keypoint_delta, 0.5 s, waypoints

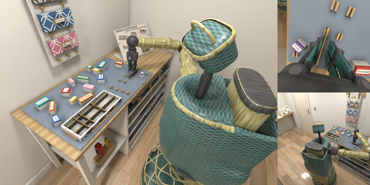R -33 681 1085, 0 100 0, -86 0 51, 20. Base. Camera 768, 2 66 75, 100 -3 0

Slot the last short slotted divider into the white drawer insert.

R500540499 B500500500
